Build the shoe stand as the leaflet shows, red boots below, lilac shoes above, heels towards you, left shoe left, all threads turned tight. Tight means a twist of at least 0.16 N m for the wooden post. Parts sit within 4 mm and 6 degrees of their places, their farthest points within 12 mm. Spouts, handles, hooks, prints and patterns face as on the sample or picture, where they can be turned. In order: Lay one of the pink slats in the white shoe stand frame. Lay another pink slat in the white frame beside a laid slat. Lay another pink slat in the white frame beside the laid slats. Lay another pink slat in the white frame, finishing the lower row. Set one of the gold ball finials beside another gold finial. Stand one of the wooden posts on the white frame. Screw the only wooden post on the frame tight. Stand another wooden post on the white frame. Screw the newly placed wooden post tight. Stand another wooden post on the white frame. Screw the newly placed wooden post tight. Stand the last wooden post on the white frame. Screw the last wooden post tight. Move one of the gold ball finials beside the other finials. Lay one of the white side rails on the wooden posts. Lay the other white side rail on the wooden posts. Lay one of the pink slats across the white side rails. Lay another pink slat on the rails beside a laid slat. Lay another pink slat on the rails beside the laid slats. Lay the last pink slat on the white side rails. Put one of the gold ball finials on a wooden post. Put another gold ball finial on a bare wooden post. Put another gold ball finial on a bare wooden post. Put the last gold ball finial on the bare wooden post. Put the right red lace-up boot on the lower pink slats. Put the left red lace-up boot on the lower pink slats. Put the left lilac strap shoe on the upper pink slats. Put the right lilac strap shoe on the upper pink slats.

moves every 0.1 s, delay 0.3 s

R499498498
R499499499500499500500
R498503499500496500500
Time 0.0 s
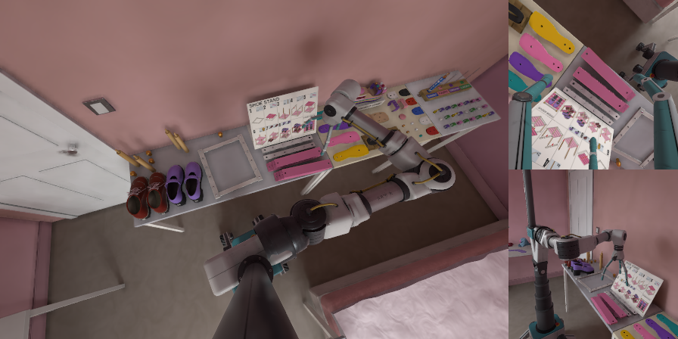C570 R583717375500600500410500456175t500404700i583548700m417548700e631646296

R496510500500490500500
R494519500500482500500e500508503
R491527500500474500500e499509505
R489533499500466500500e499512506
R486539498500460500500e498512508
R484542498500455500500e498514510
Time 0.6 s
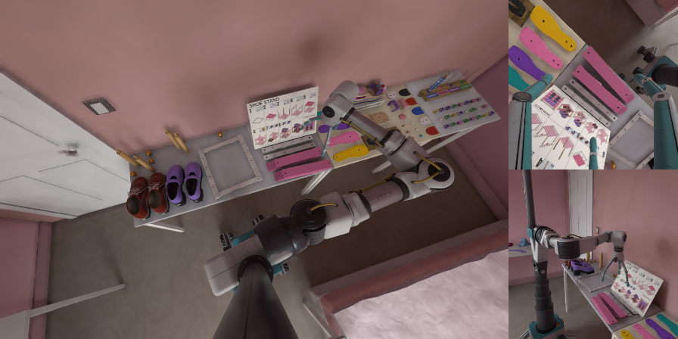C570 R582722376500600500417500444175t500404700i583548700m417548700e631648298

R482544496501452500500e497513510
R482543495501451500500e497512511
R482541493501452500500e496510510
R483537493500455501500
R485532493500460501500
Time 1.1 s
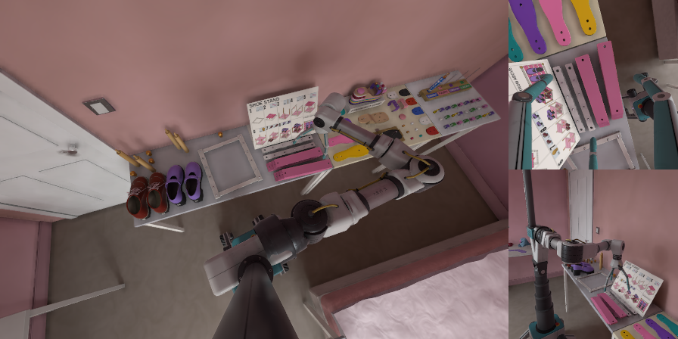C570 R577736375500600499456499410175t500404700i583548700m417548700e630652301

R488525493500467500500
R491517494501475500500
R494510495501484500500
Re500506500
R498501498
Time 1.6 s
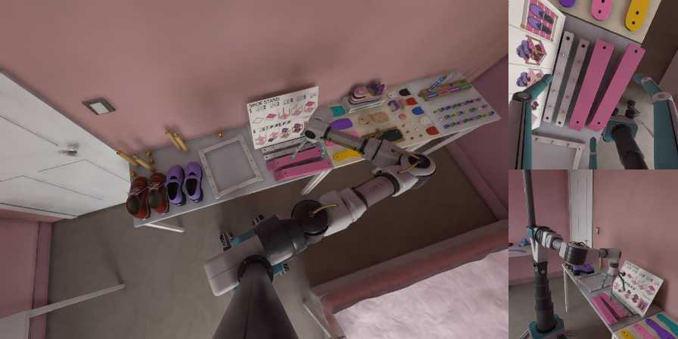C570 R571752373500600499520499402175t500404700i583548700m417548700e628655306

hold
hold
hold
R499506498t500501500i499500500m501500500
R499515498t500507500i494497500m506497500
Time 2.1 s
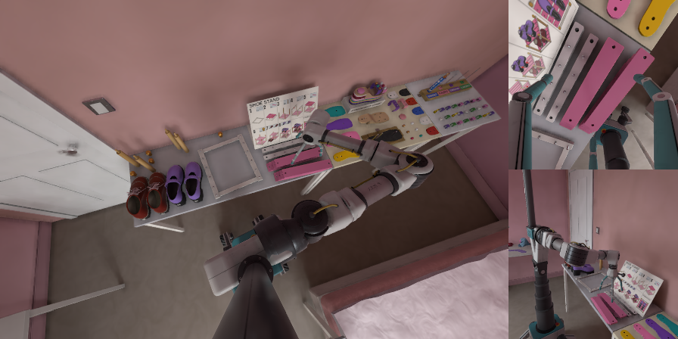C570 R570754372500600500530500404175t500404700i583548700m417548700e628656306

R499528498t500512500i490494500m510494500
R499535498t500511500i490494500m510494500
R499536498t500511500i491494500m509494500
R499532498t500511500i491494500m509494500
R500524498t500511500i491495500m509495500
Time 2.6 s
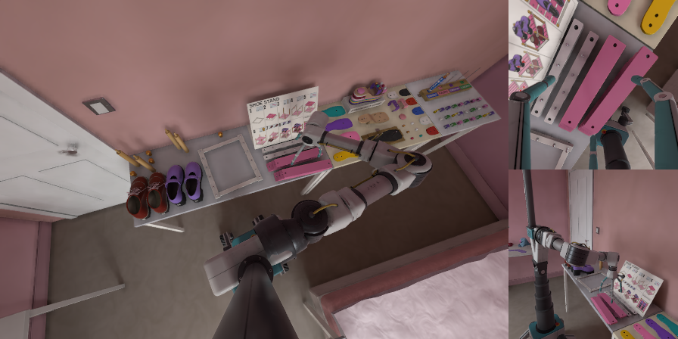C570 R569760372500600500529500404159t500414700i575543700m425543700e627656308

R500517498t500511500i490495500m510495500
R499509498t500511500i490495500m510495500
Rt500511500i490495500m510495500
Rt500511500i490494500m510494500
R500499499t500511500i490494500m510494500
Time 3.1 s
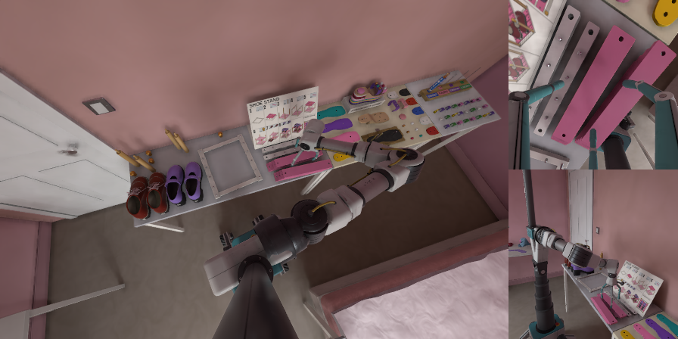C570 R569772372500600500529500404124t500432700i560535700m440535700e625658311

Rt500511500i490494500m510494500
Rt500505500
Rt500518498i478487497m522487497
Rt500502500i498499500m502499500
R499497498t500498500i504502500m496502500
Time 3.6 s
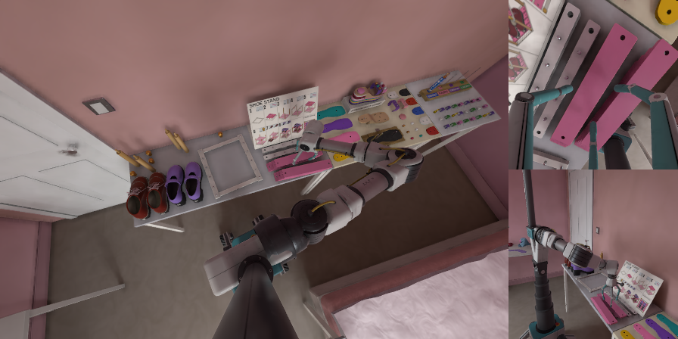C570 R569773372500600500529500404088t500450700i544526700m456525700e625658311

hold
hold
R499498498
hold
hold
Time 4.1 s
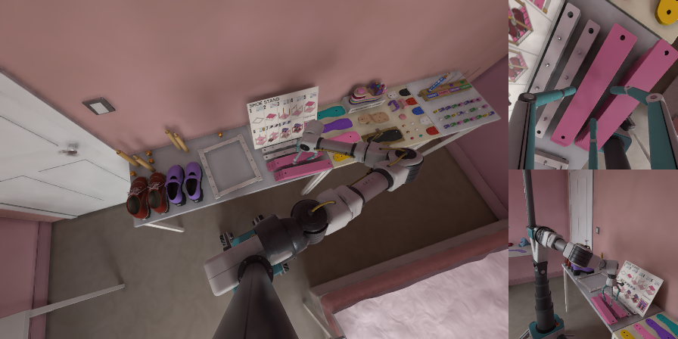C570 R569772372500600500529500404082t500453699i541524699m459524699e625658311

R500505499
R500510499
R500513499
R500512499
R499511499
R499509498
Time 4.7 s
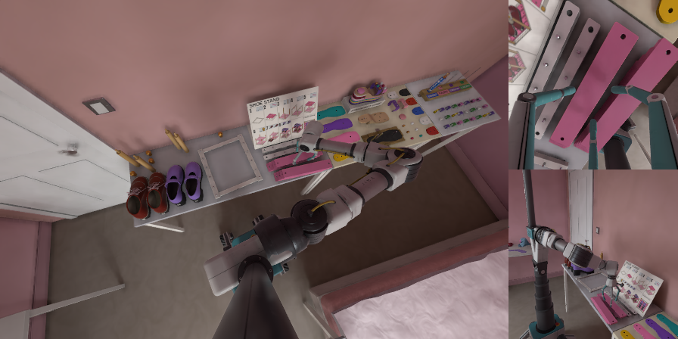C570 R569775372500600500529500404082t500453699i541524699m459524699e625658312

R499506499
hold
R500500499
hold
hold
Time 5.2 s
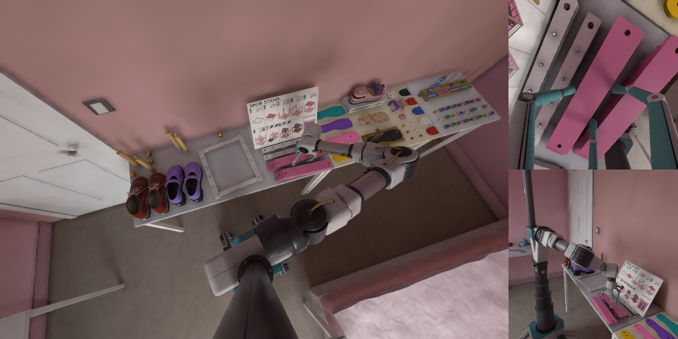C570 R569779372500600500529500404082t500453699i541524699m459524699e623660313

Rt500506500i495497500m505497500
Rt500510500i491495500m509495500
Rt500505500i494496500m506496500
Rt500508498i489493498m511493498
Rt500515497i483489496m517489496
Rt500516497i484489496m516489496
Rt500523496i486486497m514486497
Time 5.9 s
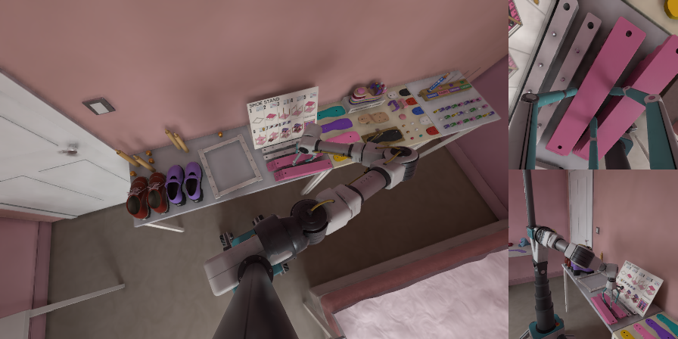C570 R569779372500600500529500404071t500458700i536522699m464522699e624660313

Ri492485498m508486498
Rt500521497i493485498m506485498
Rt500519497i496485498m504485498
Rt500518497i498486498m501486498
Rt500517498i501487499m500487499
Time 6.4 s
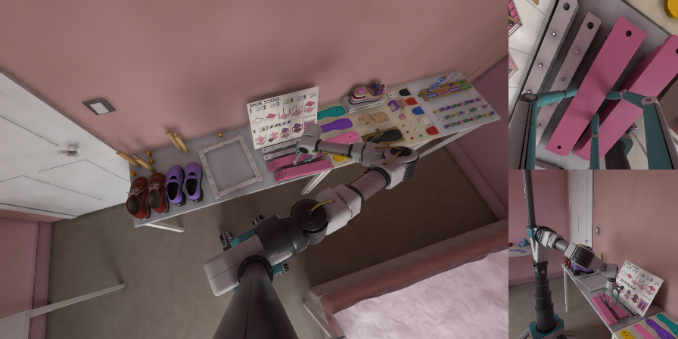C570 R569779372500600500529500404058t500458699i526519698m474519698e623660313

R499497499i501487499m499487499
R499491499t500519497i499485498m501486498
R497484498t500522496i498484498m502485498
R488480495500499500500i497484498m503485498
R475480490500498500500t500523496m502484498
R457484484
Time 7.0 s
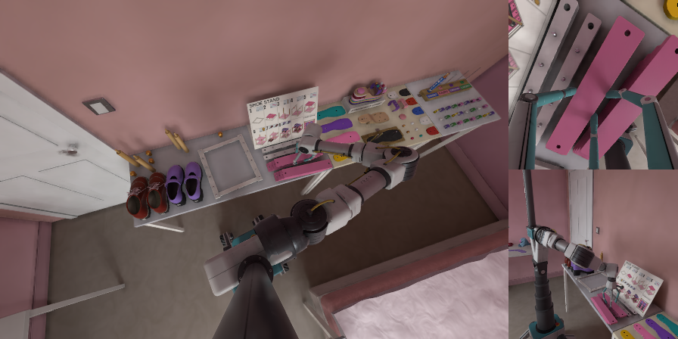C570 R569777372500600500529500404059t500456699i527517698m474517698e624659313

R443488480500498500500
R435493477500498500500
R431496476500498500500t500522496i499485498m501486498
R430498475500498501500
R429499475500498501500e467515537
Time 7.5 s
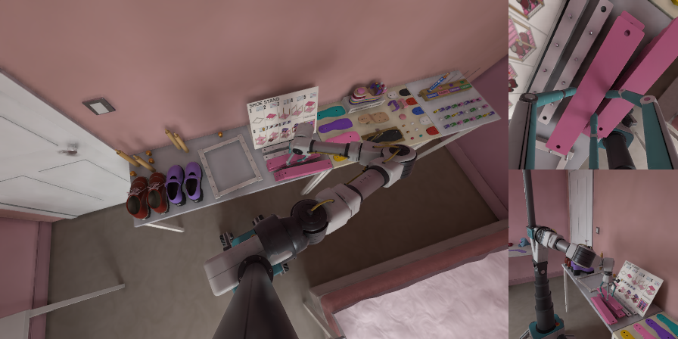C570 R552772366500600500532500405058t500456699i526517699m474517698e621661318

R429499475499497501500
R429499475t500523496i498485498m502485498
R430499475500497500500
R430499475
R430499475500498500500
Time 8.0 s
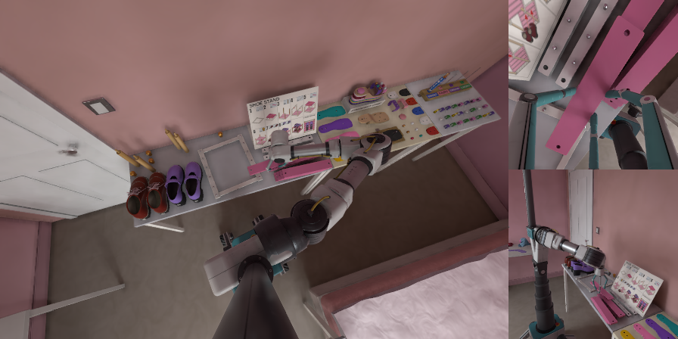C570 R524772356500600499535500406058t500456699i527517699m474517698e607668333

R429499475500498501500
R429499475500498501500e439517529
R431500475500497501500e438516525
R437500477e441514520
R446502480500498500500e448514514
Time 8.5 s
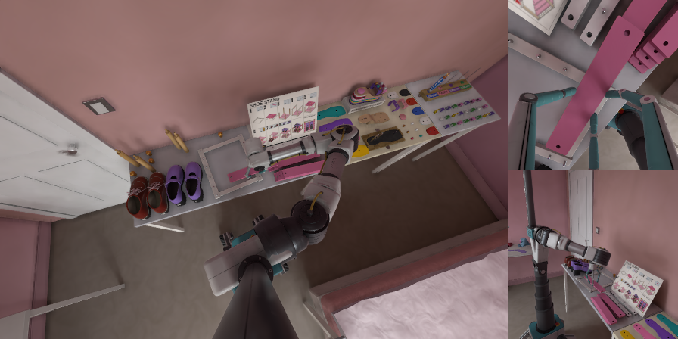C570 R495772347500600500538500407058t500456699i527517699m474517698e584677347

R462507486e463512508
R478513491
R490513496
R497510498
R499506499
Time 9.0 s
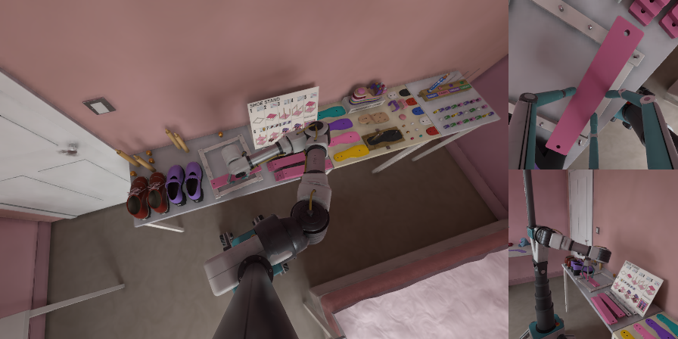C570 R476774340500600499540500408058t500456699i527517699m474517698e565682354

hold
hold
hold
hold
R500502498501500500500
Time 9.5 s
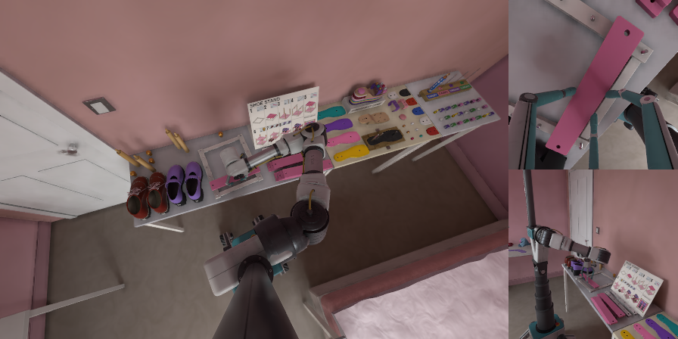C570 R475777340499600499540500408058t500456699i527517699m474517698e563684353

R500505498501499499500
R500507498
R499507498501500499500
R499507498
R499506498
R500506499
R500506499
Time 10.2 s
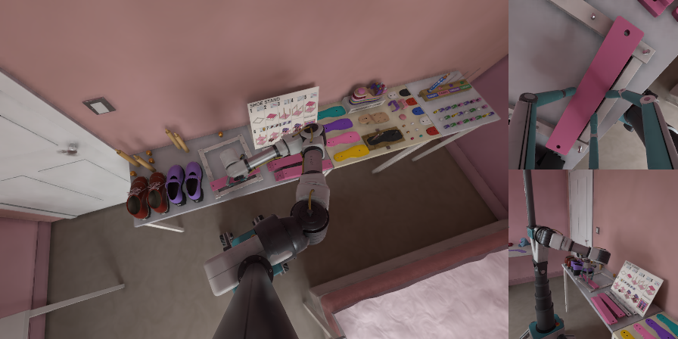C570 R475780339500600500540500409058t500456699i527517699m474517698e562685353

hold
hold
hold
Rt500517498i497492499m503493499
Rt500506500i500496500m500496500
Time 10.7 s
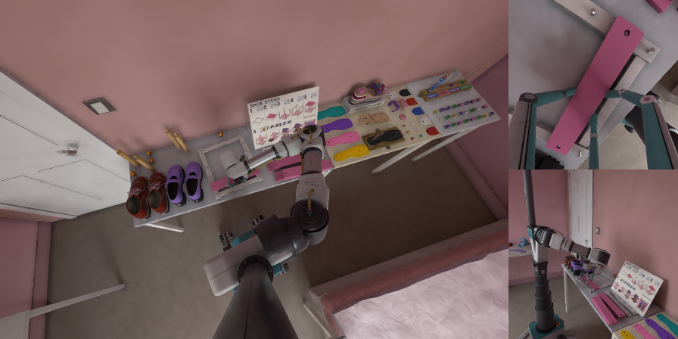C570 R475782339500600501540500408058t500456699i527517699m474517698e562687353

R500498499t500499500i501500500m499500500
Rt500499500
Rt500499500i502501500m498500500
R499499499t500498500i503501500m497501500
Rt500495500i508503500m492503500
Rt500494500i513505501m486506501
Rt500498500i510504501m489505501
R500497499i506503501
R500490499t500502500i502501500
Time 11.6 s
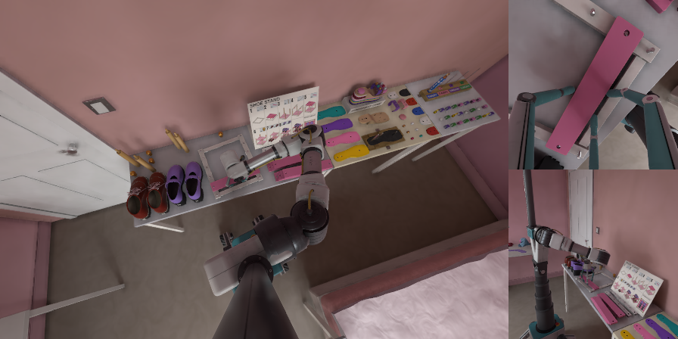C570 R475782340500600501540500408071t500450700i532520699m468520699e562687353

R500481499t500503500
R502475499t500503500
R506474499500501500500
R520477501500502500500
R536481504500503500500
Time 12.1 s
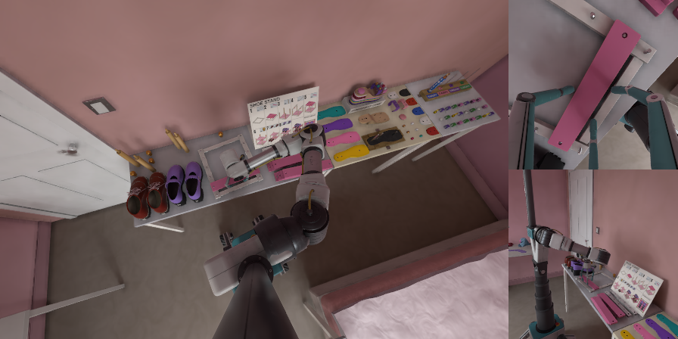C570 R475778339500600501540500408083t500451700i541524700m459524699e563685353

R553485506500503500500
R563489507500503500500
R568492508
R570495507500503499500
R570496507500503499500e566476463
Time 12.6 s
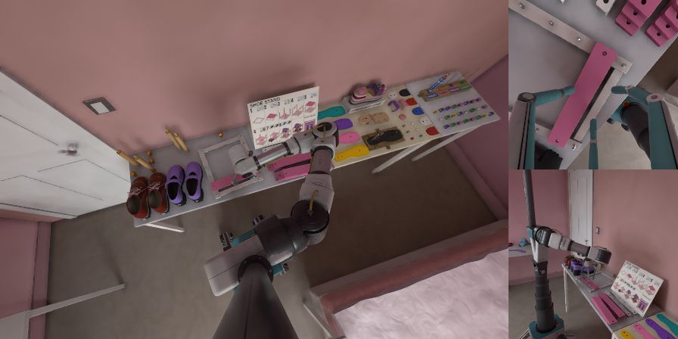C570 R490771342500600501537501407082t500452700i541524700m459524699e580678350

R570497508500503499500
R570496508500503500500
R570496508500503500500
R570497508500503500500
R570497508500503500500
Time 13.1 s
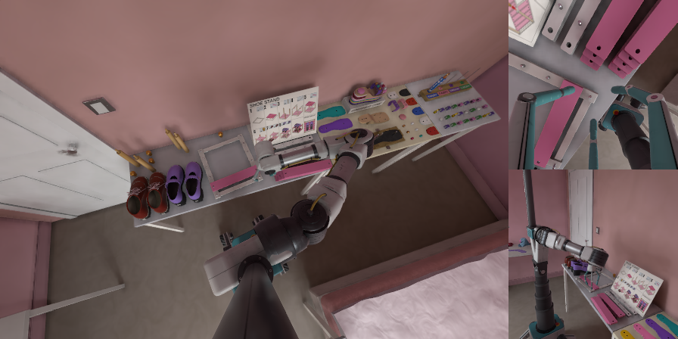C570 R519769346500600501533501406082t500452700i541524700m459524699e605670335

R570496508500504499500
R570496508500504499500
R570496508
R570496509500503500500
R569496508500503500500e521482453
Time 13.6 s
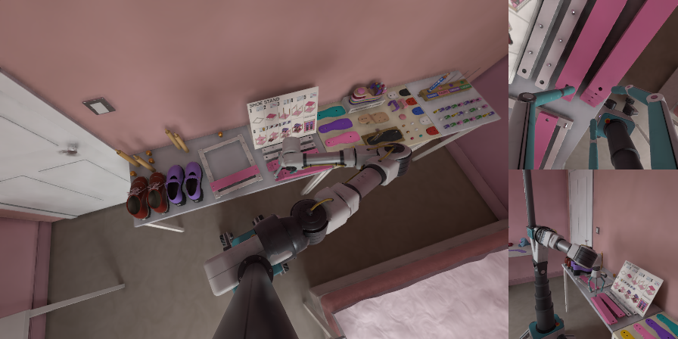C570 R547768350500600500529500404082t500452700i541524700m459524699e624660314

R565497508500503500500
R553502506500503500500
R540508504
R524513502
R511514500
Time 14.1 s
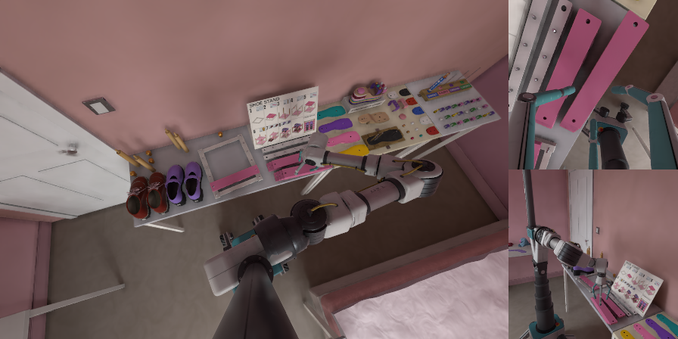C569 R572767353500600500525500403082t500452700i541524700m459524699e631653298

R503510499
hold
hold
hold
hold
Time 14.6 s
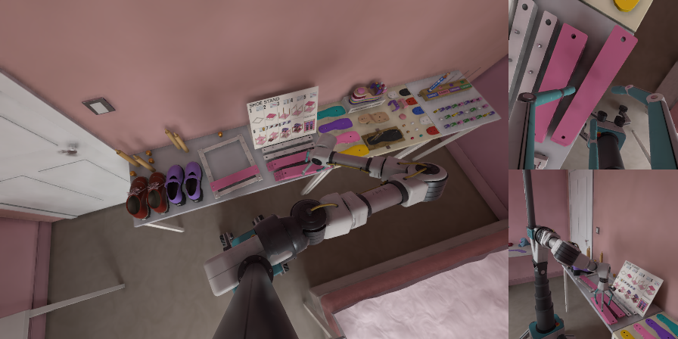C570 R581772354500600500524500403083t500452700i541524700m459524699e632651295

hold
R499504498
R499509498
R499512498501501499500
R500512498
R499511498
R499509499500500500500
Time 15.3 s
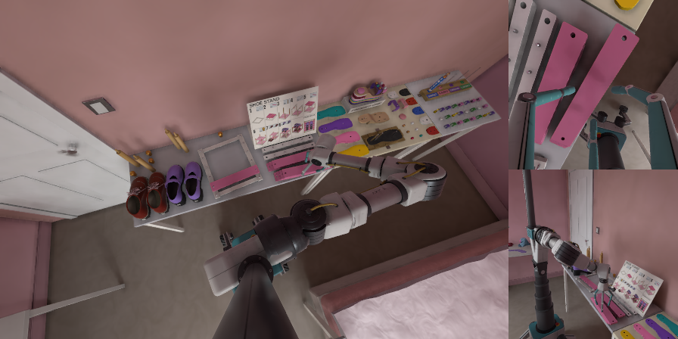C569 R580774354500600500524500403083t500452700i541524700m459524699e632652296

hold
R500502499
hold
hold
hold
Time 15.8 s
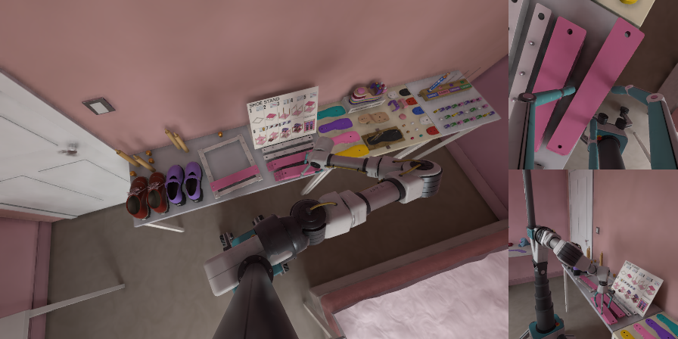C569 R580778354500600500523500403083t500452700i541524700m459524699e631653298

Rt500503500i498498500m502498500
Rt500508500i493496500m507495500
Rt500502500i497498500m503498500
Rt500508499i490494499m510494499
Rt500514498i484490497m516490497
R499499499t500518496i479488495m520488495
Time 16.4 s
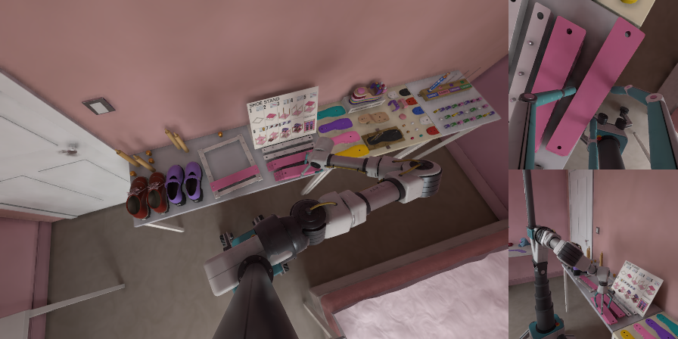C569 R581779354500600500523500403073t500456700i537522700m463521700e631653298

Rt500518496i486489496m514489496
Rt500523496i490486497m511486497
Rt500519497i496486498m506485498
Rt500517498i498486499m503485499
Rt500516498i500487499m501486499
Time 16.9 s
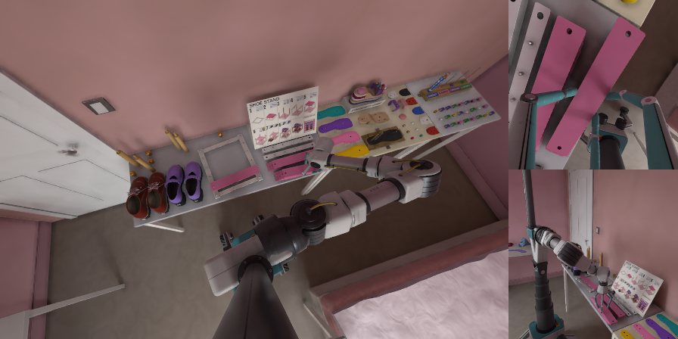C570 R580779354500600500523500403056t500458699i524520698m475520698e631653298

Rt500516498i502488499m499487499
Rt500516498i503489499m498489499
R499495499
R499488499t500518497i501488499m499487499
R492482499500499500500t500519497i500487499m500486498
R481479499500498500500t500520497i499486499m501485498
R463481499500497500500
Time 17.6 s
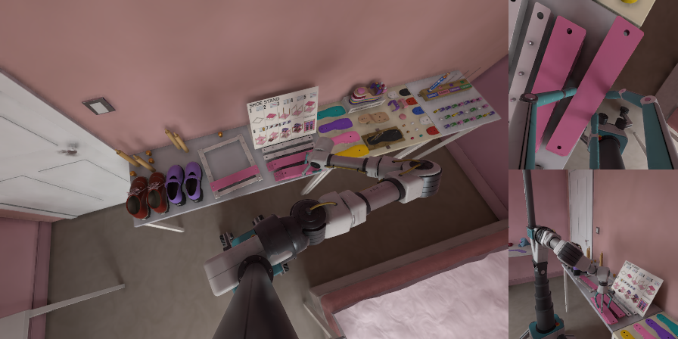C569 R580779354500600500523500403058t500456699i526518698m474518698e631653298

R447486500500497500500
R434491500500497500500t500519497i501487499m500487499
R428495500500497500500i501488499
R426497499500497500500m500488499
R425498499500497500500t500518498i501489499m499488499e468522551
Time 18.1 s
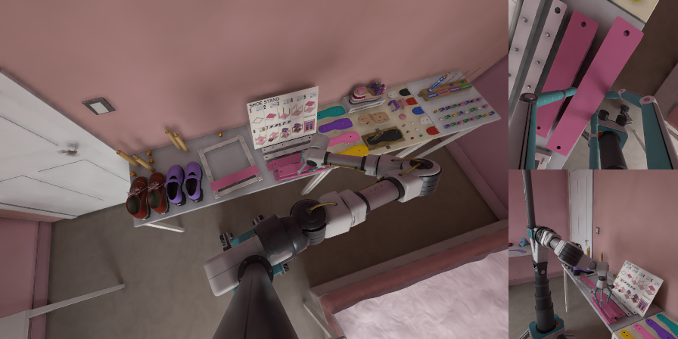C569 R568772354500600500526500403057t500456699i525517699m474517698e628655304

R425499499500497501500i502489499m499489499e463520551
R425499500500497501500t500517498i502490499
R426499500500497501500m499490499
R426499499501497500500
R425499499501497500500
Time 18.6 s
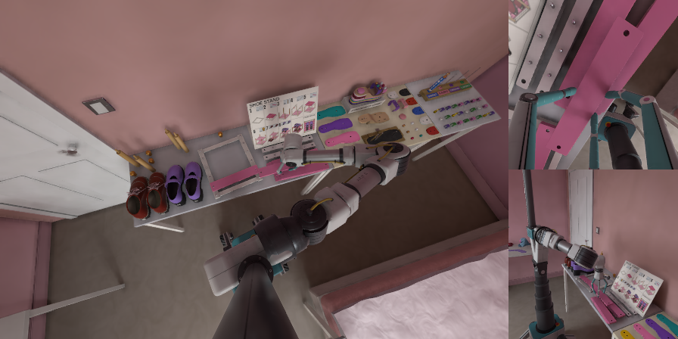C570 R541771354500600500530500404058t500456700i525517699m474517699e618663321

R425499499501496500500
R425499499500496501500e439515538
R425499499500496501500
R425499499500497501500
R426499499500497501500
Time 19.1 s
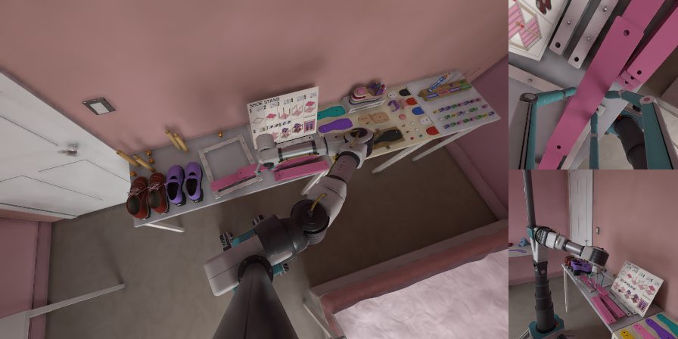C570 R508772354500600500535500406058t500456700i526517699m474518699e592673344

R430500499501497500500
R436501499501497500500
R450505499
R468510499
R484513499
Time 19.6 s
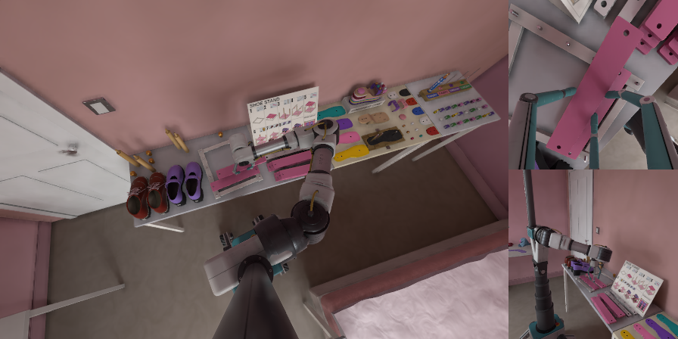C570 R479772354500600500539500408058t500456700i526517699m474518699e565678354

R494512499
R498508499
hold
R500501498
R500500499
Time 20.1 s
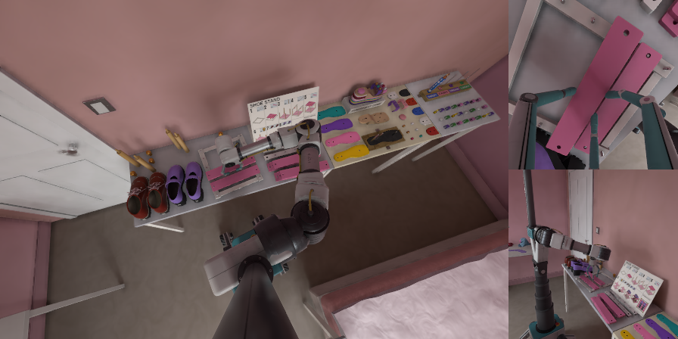C570 R469776355500600500540500408058t500456700i526517699m474518699e557681355

hold
hold
hold
R500502499
R501505499500500499500
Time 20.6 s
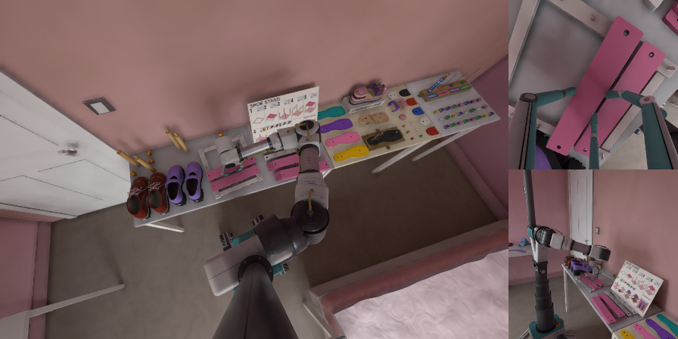C570 R469778355500600501540501408058t500456700i526517699m474518699e557682355

R501508499
R500508499
R500508499500501500500
R499507499
hold
R500502498500500500500
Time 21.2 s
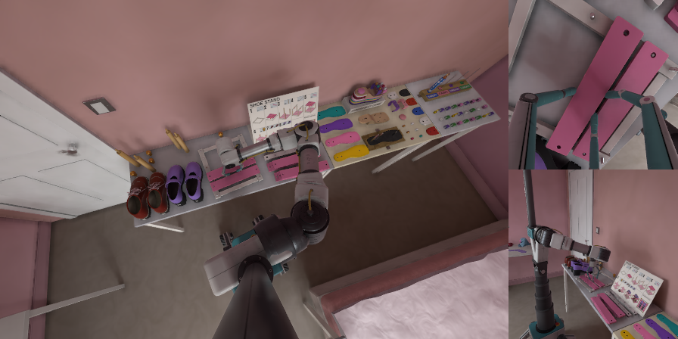C570 R469780355501600500540500408058t500456700i526517699m474518699e557683355

R500500498
hold
Rt500518497m499489499
hold
hold
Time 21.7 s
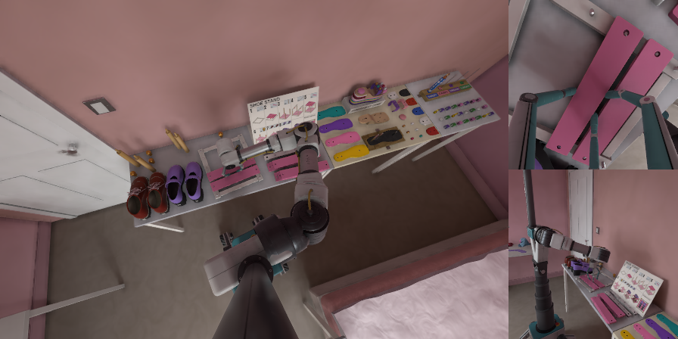C570 R469783355500600500540500408058t500456699i526517699m474518699e557684354

hold
hold
R500500499
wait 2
R499499500t500509499i501495500m500494500
Rt500499500i500500501m501500500
Ri501500500m499500500
Rt500499500i502501500m498501500
Rt500498500i503501500m497501500
Rt500497500i504501500m496501500
Rt500494500i514505500m486505500
Rt500497500i518507500m482506501
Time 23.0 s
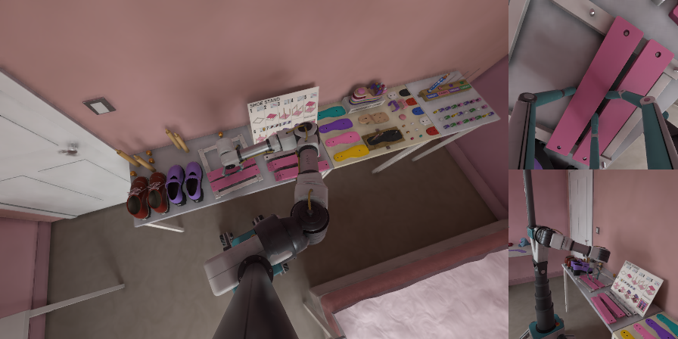C570 R469783355500600500540500408060t500454699i526519699m474519699e556685354

Rt500499500i519507500m481507501
Rt500503500i515507501m485507501
R500494497i513507500m487507500
R500485497i510508500m489507500e502490503
R502477497i507508500
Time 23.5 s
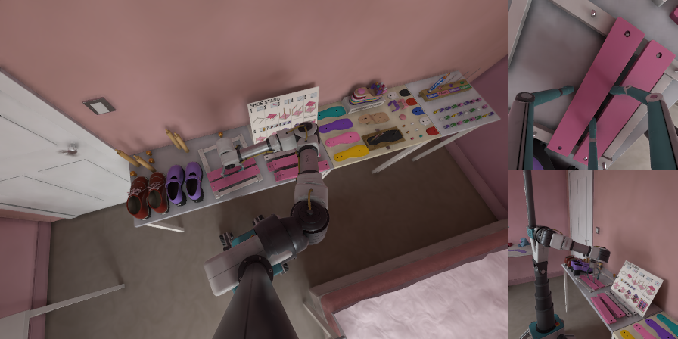C570 R469783355500600500539500408082t500450699i542521699m459522699e556684354

R504472497m496506500
R515474501500501500500i497501501m502502500
R530479504500502500500i492496500m508497500
R547484507i492495500m508495500
R561489508500502500500m506496500
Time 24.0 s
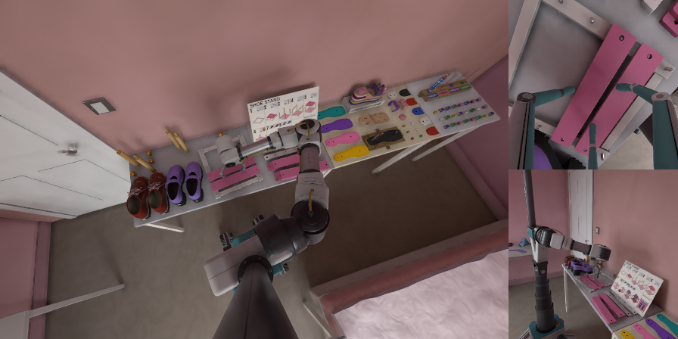C570 R470775355500600500539500408096t500452699i550529699m450529699e559680355

R568493510
R571496510500502500500
R571497510500502499500
R572498510500502499500i499500500e560482469
R572498510500502499500
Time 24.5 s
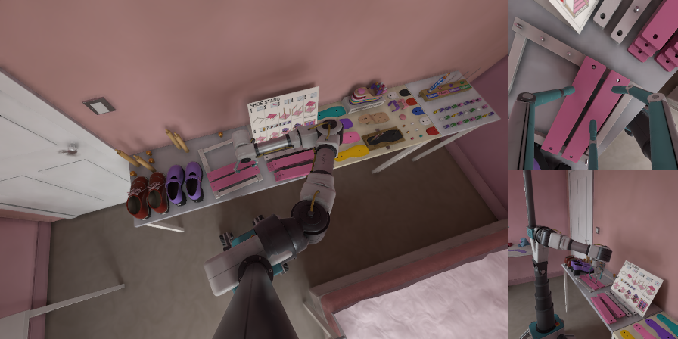C570 R493771359500600500537500407084t500452699i542524699m458524699e582674349

R571498510500502500500
R572498510500502500500
R572498509500502500500
R572498510500502500500
R572498510500503499500
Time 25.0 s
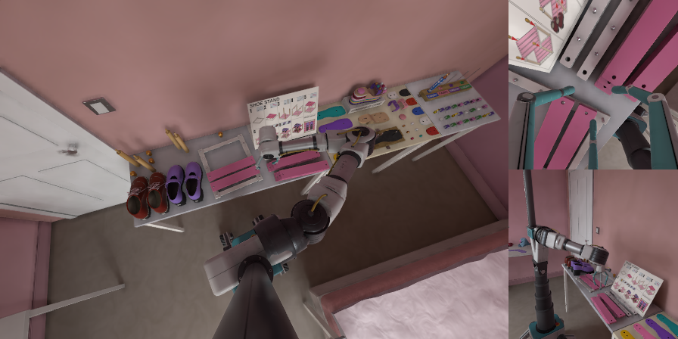C570 R522771364500600500534500406084t500452699i542524699m458524699e605668336

R571498510
R570498510500502499500
R562500509500502500500
R550506507
R533511504
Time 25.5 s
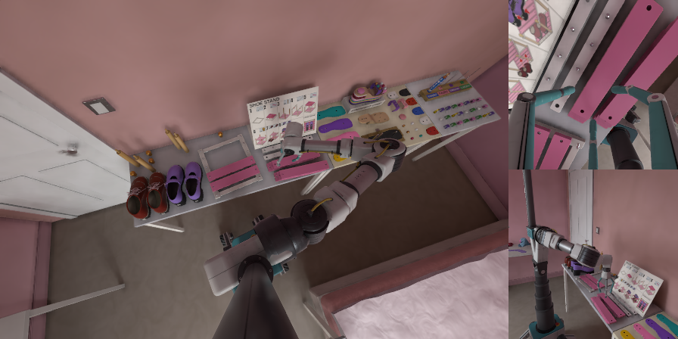C570 R549770368500600500531500405084t500452699i542524699m458524699e618663322

R518514502
R507512500
R501507499
hold
hold
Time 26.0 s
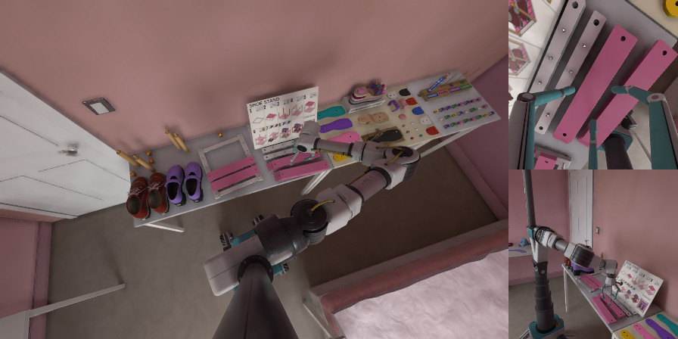C570 R565775371500600500530500405084t500452699i542524699m458524699e623659313

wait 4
R499498499
hold
hold
R500504499
R500509498
R500512498500501500500
R500511498
